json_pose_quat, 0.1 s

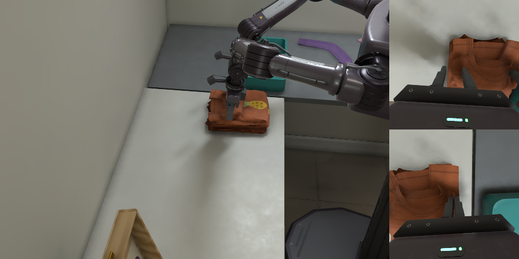R 597 -123 63, 17 6 -98, 33 -94 0, 3. L 540 45 88, 10 3 -99, 34 -94 0, 38. Base. Camera 44 1364 1245, 33 -67 -66, -90 -43 -1
{"right": {"position": [0.597, -0.123, 0.063], "rotation": [0.017, -0.982, -0.169, -0.087], "gripper": 0.003}, "left": {"position": [0.540, 0.045, 0.088], "rotation": [0.008, -0.984, -0.172, -0.051], "gripper": 0.038}, "base": [0.000, 0.000, 0.000]}

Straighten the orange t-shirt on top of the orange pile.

{"right": {"position": [0.596, -0.123, 0.060], "rotation": [0.017, -0.982, -0.170, -0.086], "gripper": 0.000}, "left": {"position": [0.539, 0.044, 0.075], "rotation": [0.008, -0.984, -0.171, -0.051]}}
